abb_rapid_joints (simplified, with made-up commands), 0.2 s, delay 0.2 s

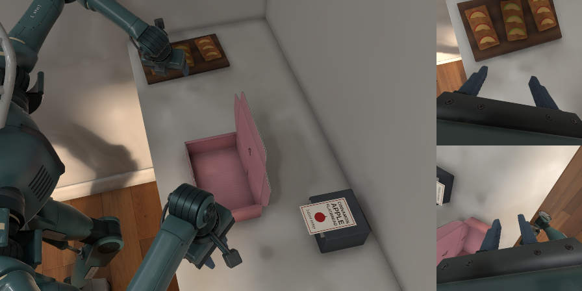R joints 107 59 -89 108 -84 96 -81, 456 -271 1051, 18 0 -98, -74 -65 -14, 34. L joints 116 59 -119 114 -105 91 -60, 452 354 961, 19 40 -90, 92 -39 2, 80. Torso joints 361. Base. Camera 388 -658 1932, 12 59 -80, 98 -21 -1
T_ROB_R: MoveAbsJ [107.0,58.9,-88.7,108.0,-84.4,95.7,-81.5], v10, fine, tool0;
T_ROB_R: g_MoveTo 33.6;
T_ROB_L: MoveAbsJ [115.5,59.3,-119.0,114.1,-104.6,90.9,-60.1], v10, fine, tool0;
T_ROB_L: g_MoveTo 80.0;
Set_torso [360.5];
Set_base [0.0,0.0,0.0];

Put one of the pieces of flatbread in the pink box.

T_ROB_R: MoveAbsJ [107.0,58.7,-88.7,107.5,-84.1,96.0,-81.5], v10, fine, tool0;
T_ROB_L: MoveAbsJ [116.1,70.6,-121.5,103.4,-101.1,93.2,-56.4], v300, fine, tool0;
Set_base [-0.1,0.0,0.0];
